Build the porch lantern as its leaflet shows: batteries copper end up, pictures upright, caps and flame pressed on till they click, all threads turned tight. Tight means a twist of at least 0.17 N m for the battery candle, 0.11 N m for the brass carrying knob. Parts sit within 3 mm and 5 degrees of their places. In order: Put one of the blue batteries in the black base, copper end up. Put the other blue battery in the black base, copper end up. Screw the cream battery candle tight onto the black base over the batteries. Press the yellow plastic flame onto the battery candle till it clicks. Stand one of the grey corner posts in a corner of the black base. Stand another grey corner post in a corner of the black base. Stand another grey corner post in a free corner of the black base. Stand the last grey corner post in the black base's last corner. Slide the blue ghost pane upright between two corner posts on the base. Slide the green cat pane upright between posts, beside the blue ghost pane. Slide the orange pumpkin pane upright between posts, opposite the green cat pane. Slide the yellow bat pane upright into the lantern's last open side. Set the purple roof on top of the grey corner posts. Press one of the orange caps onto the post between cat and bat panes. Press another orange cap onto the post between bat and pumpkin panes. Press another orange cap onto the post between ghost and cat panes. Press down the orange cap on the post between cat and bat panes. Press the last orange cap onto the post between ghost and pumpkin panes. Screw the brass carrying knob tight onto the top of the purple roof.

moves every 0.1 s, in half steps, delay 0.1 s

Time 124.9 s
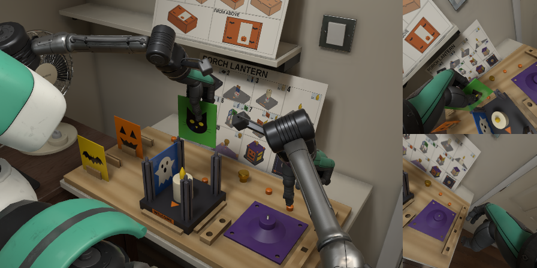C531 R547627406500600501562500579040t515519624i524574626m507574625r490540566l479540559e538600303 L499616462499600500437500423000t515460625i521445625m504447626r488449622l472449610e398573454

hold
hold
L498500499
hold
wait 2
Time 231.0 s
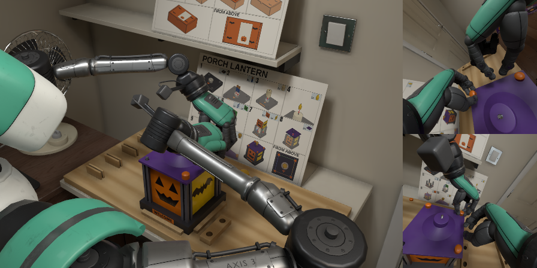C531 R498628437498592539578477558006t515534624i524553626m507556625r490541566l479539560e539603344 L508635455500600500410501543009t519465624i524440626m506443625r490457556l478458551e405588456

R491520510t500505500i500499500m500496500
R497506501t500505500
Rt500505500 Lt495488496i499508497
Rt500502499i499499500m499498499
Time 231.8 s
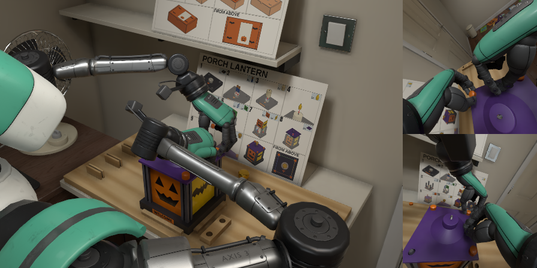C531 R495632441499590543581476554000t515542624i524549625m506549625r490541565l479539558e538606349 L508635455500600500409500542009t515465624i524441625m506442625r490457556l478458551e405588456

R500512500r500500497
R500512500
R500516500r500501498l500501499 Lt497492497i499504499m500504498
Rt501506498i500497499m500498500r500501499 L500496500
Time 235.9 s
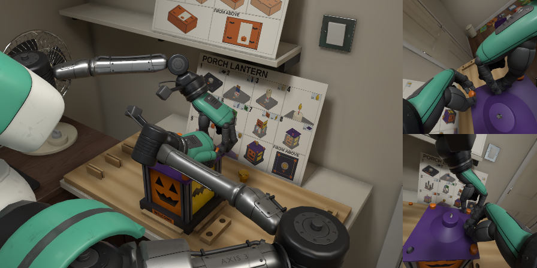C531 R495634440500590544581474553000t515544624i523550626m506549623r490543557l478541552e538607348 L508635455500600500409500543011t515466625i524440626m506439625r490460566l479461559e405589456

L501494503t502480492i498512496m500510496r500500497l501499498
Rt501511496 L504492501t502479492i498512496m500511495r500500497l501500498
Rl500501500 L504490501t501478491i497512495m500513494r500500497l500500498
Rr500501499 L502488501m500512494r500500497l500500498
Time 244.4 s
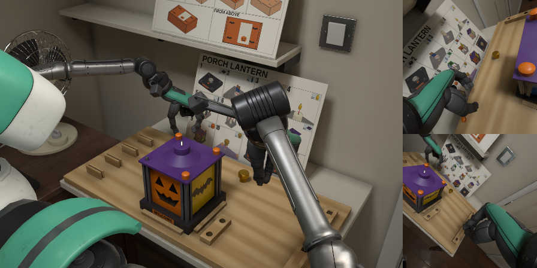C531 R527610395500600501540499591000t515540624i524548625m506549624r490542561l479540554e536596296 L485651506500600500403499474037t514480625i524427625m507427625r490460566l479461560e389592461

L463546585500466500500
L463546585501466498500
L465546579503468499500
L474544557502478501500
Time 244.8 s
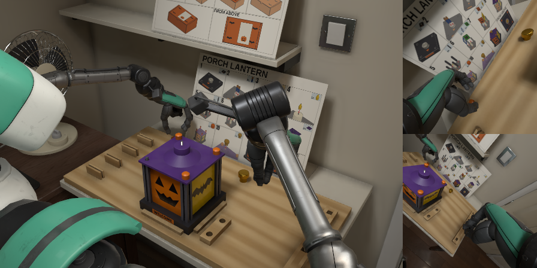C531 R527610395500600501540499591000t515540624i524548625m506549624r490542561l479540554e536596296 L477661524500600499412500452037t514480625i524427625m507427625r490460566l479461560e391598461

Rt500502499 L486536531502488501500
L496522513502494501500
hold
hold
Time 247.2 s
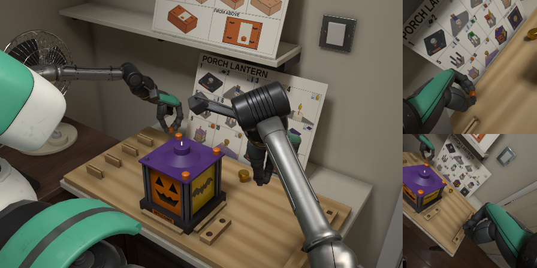C531 R527610395500600501540499591000t515540623i524548625m506548624r490542561l479540554e536596296 L473656517500600501417501444010t515465624i524439625m506439625r490460558l479460553e383592462

L490454400e449452490
L490454400e454460487
L490452400t500492497r499499499l500499499e462460486
L490458400
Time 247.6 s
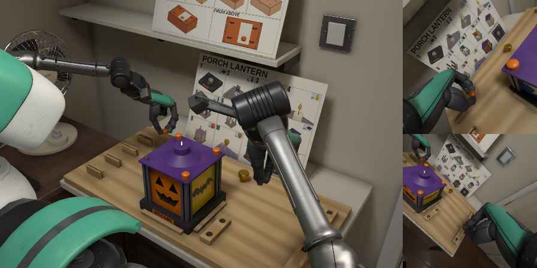C531 R527610395500600501540500591000t515540623i524548625m506548624r490542561l479540554e535595296 L471646496500600501417501444010t515465624i524439625m506439625r490459557l478459552e372581460

L491452403
L491452401t500491497i499505499m500505498r500498499
L490454400e481472486
L490454400e486466483
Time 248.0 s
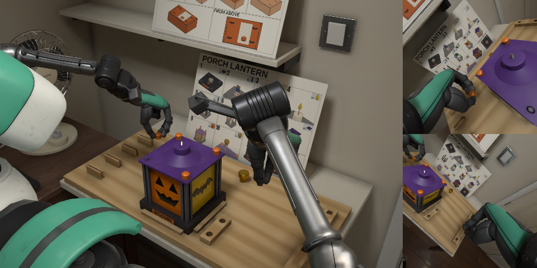C531 R527610395500600501540500591000t515540623i524548625m506548624r490542561l479540554e536596296 L469637475500600501417501444010t515465623i523439625m506439625r490457556l478458551e365575457

L491454401
L491458401
L490470407
L493502435
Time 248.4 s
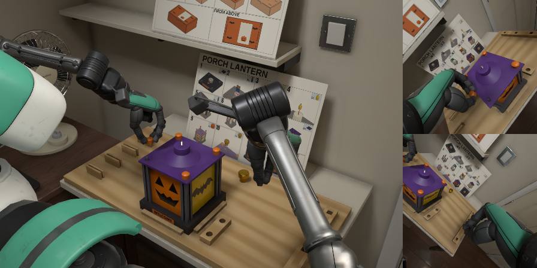C531 R527610395500600501540500591000t515540623i524548625m506548624r490542561l479540554e536596296 L467628454501600501417501444010t515465623i523439625m506439625r490457556l478458551e362569453

L499530470e510496501
L501528492
L500510500
Ri500502500
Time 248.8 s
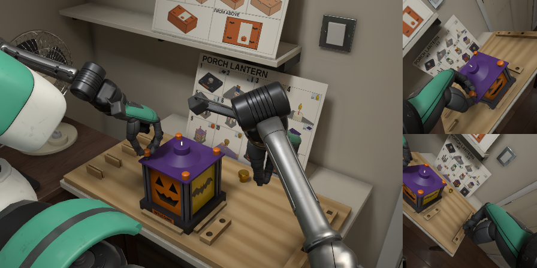C531 R527610395500600501540500591000t515540623i524548625m506548624r490542561l479540554e536596296 L466632448500600500417500444010t515465623i523439625m506439625r490457556l478458551e363567453

hold
hold
L501502498
L499504497
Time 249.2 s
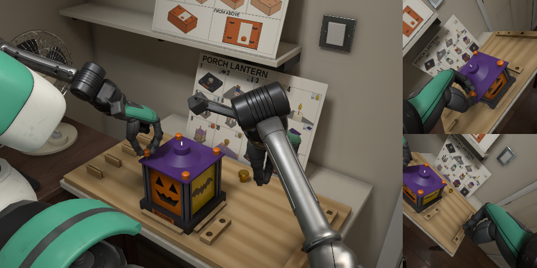C531 R527610395500600501540499591000t515540623i523548625m506548624r490542561l479540554e536596296 L466632448500600500417500444010t515465623i523439625m506439625r490457556l478458551e363567453

L498506499
L498506499
L500506500
L500506500
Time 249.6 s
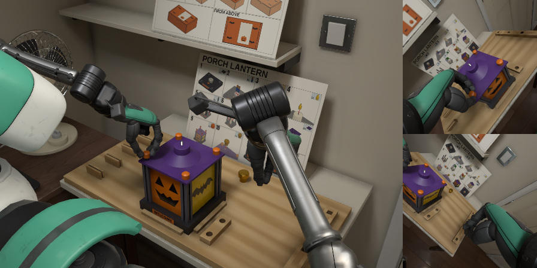C531 R527610395500600501540499591000t515540623i523548625m506548624r490542561l479540554e536596296 L466633448500600500417500444010t515465623i523439625m506439625r490457556l478458551e363568453

L500508500
Ri501502500 L498510499
hold
L500502500
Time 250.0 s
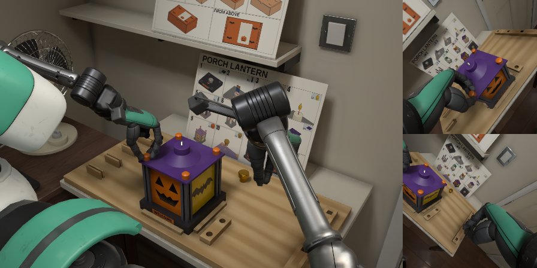C531 R527610395500600501540499591000t515540623i524548625m506548624r490542561l479540554e536596296 L466635448500600500417500444010t515465623i523439625m506439625r490457556l478458551e364568454

hold
hold
Lt501494499i499504499m500503499
Lt500498500i500501500m500501500
Lt500501500i500499500m500499500
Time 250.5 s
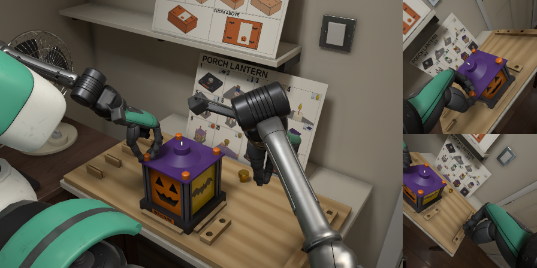C531 R527610395500600501540499591000t515540623i524548625m506548624r490542561l479540554e536596296 L466635448500600500417500444010t515465623i523439625m506439625r490457556l478458551e364568454

Li500498500m500498500
Lt500501500i500498500m500498500
L500498500t500502500i500497500m500497500
L502490501t500503500
L502480501r500501502l500501501
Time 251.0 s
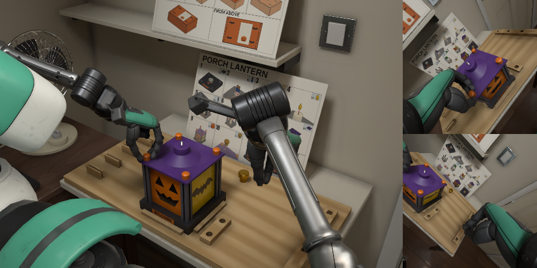C531 R527610395500600501540499591000t515540623i524548625m506548624r490542561l479540554e536596296 L466635448500600500417500444016t514468624i523436625m506436625r490457556l478458551e364568454

L500484500t500503500i500499500r500502504l500501504
Lr500504505l500501503
Lt501502500m500499500r500502506l501501505
Lr500500504
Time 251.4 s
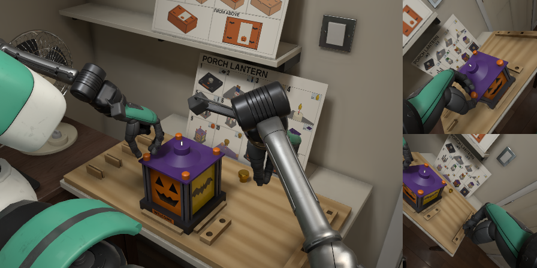C531 R527610395500600501540499591000t515540623i524548625m506548624r490542561l479540554e536596296 L466632448500600500417500444020t514471624i523435625m506435625r490460560l478460554e363568453

Lt501498500i500502500m500502500r500500505l501501505
Lt500496500i500505500m500504500r500500503
L499498502
Lt500497500i500505500m501504500
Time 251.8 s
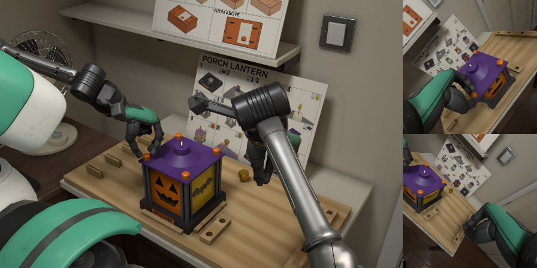C531 R527610395500600501540499591000t515540623i524548625m506548624r490542561l479540554e536596296 L466632448500600500417500444016t515469624i524438625m506437625r490460566l479461559e363568453

Lt500497500i500505500m501504500
L500502500i500505500m500504500
Lt500497501i500505500m500504501
L500506500499500502500t500497501i500505500m500504501
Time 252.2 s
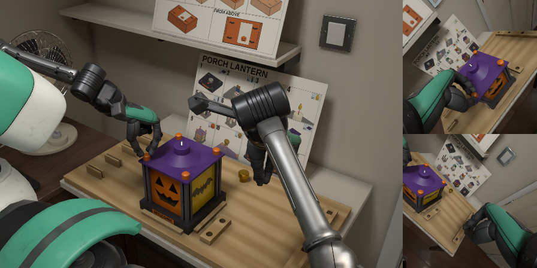C531 R527610395500600501540499591000t515540623i524548625m506548624r490542561l479540554e536596296 L466632448500600500417500444007t515466624i524444626m506442625r490460566l479461560e363568453

L500510500t500496500i500500499m500505500
L500514500t500498499i500501499m500502499
L498518499t501491497i499504499m499504498r500500499l500500499
L498522499r500500497l500500498
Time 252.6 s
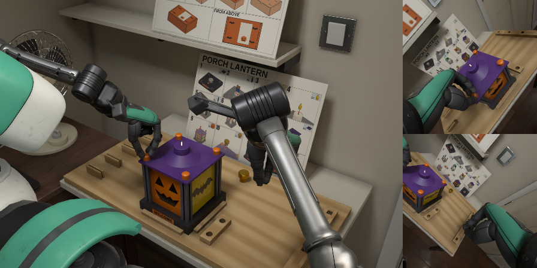C531 R527610395500600501540499591000t515540623i524548625m506548624r490542561l479540554e536596296 L466633448500600500417500444005t515465625i524446625m507444626r490460566l479461560e364568454

L498524499t501492498i499504499l500500497
Lr500500497
L496524499
hold
Lr500499499l500499499
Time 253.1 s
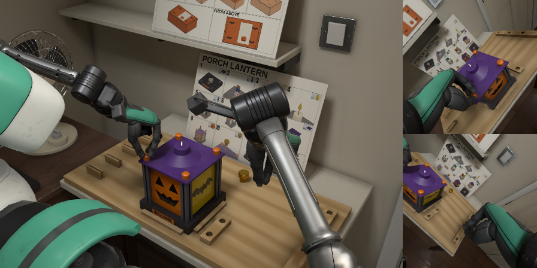C531 R526610394500600501540499591000t515540623i524548625m506548624r490542561l479540554e536596296 L467633448500600501417501444004t514465624i524447625m506445625r490460562l479461557e364568454

Lt501494498i499503499m500503499
L496516499t500498500i500501500m500501500r499500500l501500500
L496508499t500501500i500499500m500499500r500501501l500501501
L497502501t500501500i500498500m500498500
L497500501t500502500i500498500m500498500
Lt500503500i500497500m500497500
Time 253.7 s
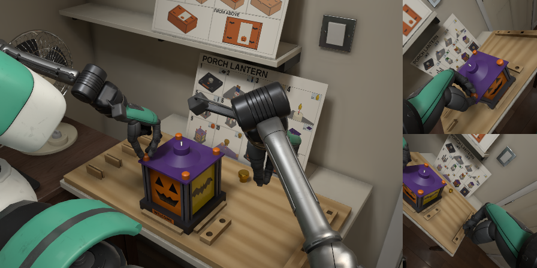C531 R527610395500600501540499591000t515540623i524548625m506548624r490542561l479540554e536596296 L466633448499600500417499444006t514466624i524446625m506444625r490460562l478461557e364568454

Lt500506500i500492500m500494500
L500508500i500490500m500494500r500500502l501500502e503496499
L500514500t501502500i500490500e504498499
L500510500i500497500r500500502
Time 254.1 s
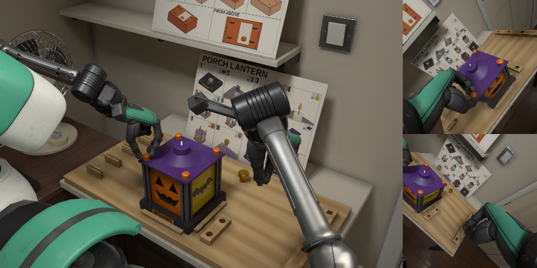C531 R527610395500600501540499591000t515540623i524548625m506548624r490542561l479540554e536596296 L466634448499600500417499444017t514471624i524438625m506438625r490460563l478461557e364568454

Lr500500502l500500501
Ri501503500 Li500502500m501499500
Ll500500501
Lt500497500i500502500m500503500
Lt500495500i500505500m500505500
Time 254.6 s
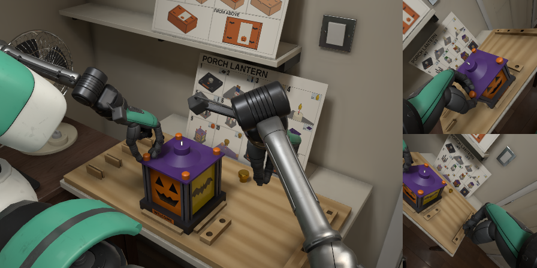C531 R527610395500600501540499591000t515540623i524548625m506548624r490542561l479540554e536596296 L466635448499600500417499444020t515471624i524436625m506436625r490460566l479461559e364568454

Lt500495500m500505500
Lt500495500i500505500m500505500
L500500500t500499500i500501500m500501500
Lt500494498i499503499m500502499r500499499l500500499
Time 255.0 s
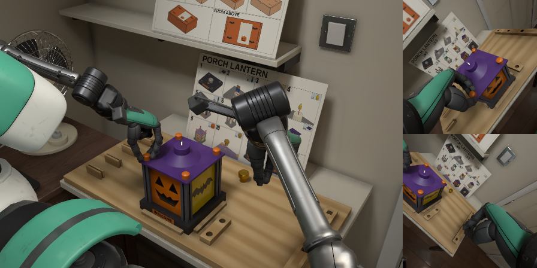C531 R527610395500600501540499591000t515540623i524548625m506548624r490542561l479540554e536596296 L466635448499600500417499444012t515467625i524440626m506440626r490460566l479461559e364568454

Lt501488496i499505498m500505497r500500497l501500498
Lt501484495i499507498m499507497l501500497
L500496500t501486495r500500497
L500494500t501486495i499507498r500500497l501500497
L500492500i498508497m500507497r500500497
Lr500500497l500499498
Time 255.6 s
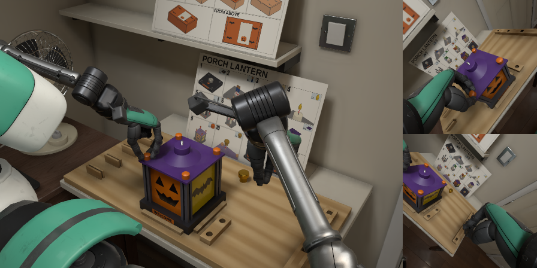C531 R527610395500600501540499591000t515540623i524548625m506548624r490542561l479540554e536596296 L466635448499600500417499444009t515465624i524440626m506441625r490460562l479461556e364568454

Lr500500497l500500498
hold
Ri500502500 Lr500499498l500499498
Lt501490497i499506498m500505498l500499499
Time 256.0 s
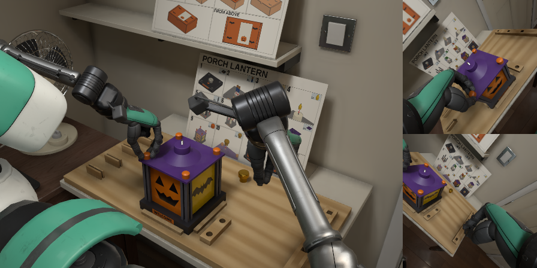C531 R527610395500600501540499591000t515540623i524548625m506548624r490542561l479540554e536596296 L466634448499600500417499444009t515465624i524440625m506441625r491460558l479460553e364568454

L501500498t500497499i500502499m500502499r500500501l500500501
L501504498t500501500i500499500m500499500r500501501
Ri501502500 Lt500501500i500499500
Lt500501500i500498500m500498500
Lt500502500i500497500m500497500
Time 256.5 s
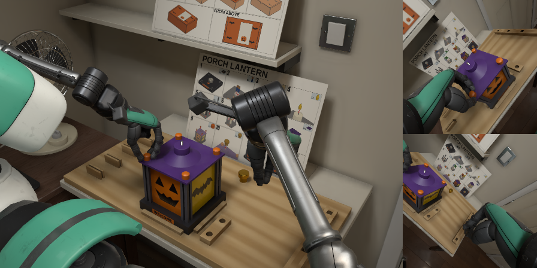C531 R527610395500600501540499591000t515540623i524548625m506548624r490542561l479540554e536596296 L466635448499600500417499444013t515468624i524439625m506440626r491460559l479461554e364568454

L498498499t500505500i500495500m500494500r500500501l500500501
L498494499r500500502l500500503
L500488500r499499505l500500503
L500486500l500500503
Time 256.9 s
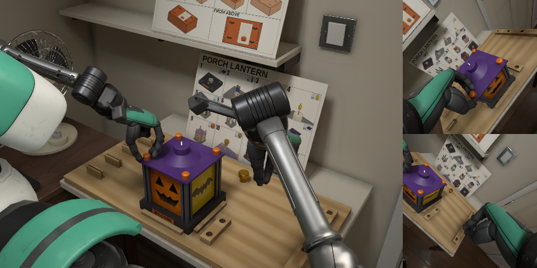C531 R527610395500600501540499591000t515540623i524548625m506548624r490542561l479540554e536596296 L466634448499600500417499444023t515472624i524434625m506434626r491461560l478461556e364568454

L500488500r500499503
Lr500500502l500500502
Lr500500502
hold
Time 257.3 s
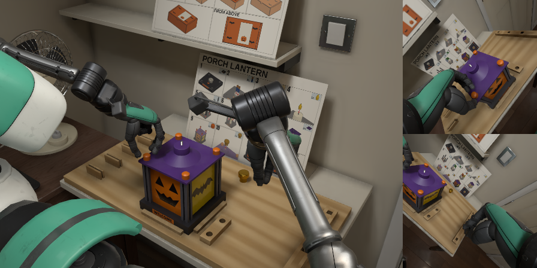C531 R527610395500600501540499591000t515540623i524548625m506548624r490542561l479540554e536596296 L466632448499600500417499444024t515473624i524434625m506433626r490460565l478461559e364568453

Ll501500501
Lt500498500i500502500m500502500
L499504497t501496499i499502499m500503499
L499510497501500498500t500498500i500502500m500502500
L499514497t501496499i500502499m500502499
L498512499t501492498i500504499m500504498r500500497l500500498
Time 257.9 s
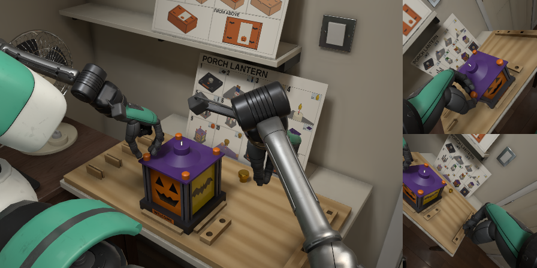C531 R527610395500600501540499591000t515540623i524548625m506548624r490542561l479540554e536596296 L466633448499600500417499444019t515470624i524435625m506436625r490460566l479461560e364568454

L500508500t500501500i500500501m501500500r500500501l500501500
L500502500i500498501r500500501l500500501
Lt499505502l500500501
hold
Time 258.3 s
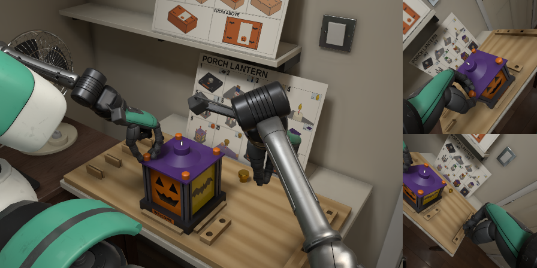C531 R527610395500600501540499591000t515540623i524548625m506548624r490542561l479540554e536596296 L466635448500600500417500444017t515469624i524436626m507437625r490460566l479461559e364569454

Lt500498500i500503500m500502500
L500500500t500493500i500505500m500505500
Li500505500
Lt500495500i500505500m499505500
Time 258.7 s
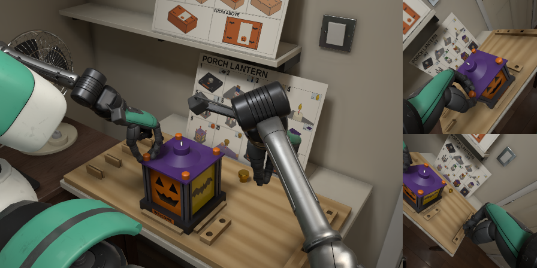C531 R527610395500600501540499591000t515540623i524548625m506548624r490542561l479540554e536596296 L466635448500600500417500444015t515468625i524438626m507438625r490460566l478461560e364569454

Lt500498499i500501499m499501499
Lt501493498i499503499m499503499r500500499l500500499
Lt501491497m500503498r500500497l501500497
Li499504499m500504498
Lr500500497l501499497
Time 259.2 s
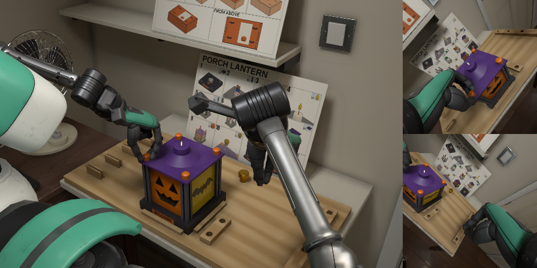C531 R527610395500600501540499591000t515540623i524548625m506548624r490542561l479540554e536596296 L466635448500600500417500444010t515466625i524440626m506439626r490460565l479461558e364569454

Lr500500497l501500498
L500496500l500500498
L500494500r500500497l500500498
L500492500
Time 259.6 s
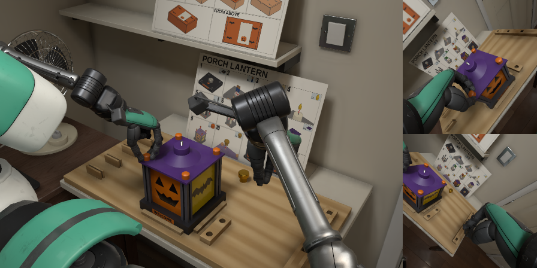C531 R527610395500600501540499591000t515540623i524548625m506548624r490542561l479540554e536596296 L466635448500600500417500444010t515465624i524440625m506440625r490460562l479461555e364569454

L500492500
L500492500t500493498r500499498l500499499
hold
hold
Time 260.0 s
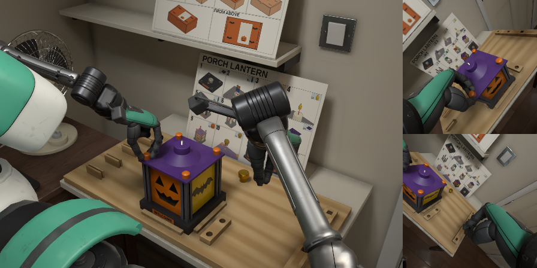C531 R527610395500600501540500591000t515540623i524548625m506548624r490542561l479540554e536596296 L466634448500600500417500444010t515465624i524440625m506440625r490460559l479460554e364569454

Lr500499499l500499499
hold
L499498497t500495499i499503499m500503499
L499502497t500498500i500501500m500501500
L498506499t500501500i500499500m500499500r500501500l500501501
Li500499500m500499500
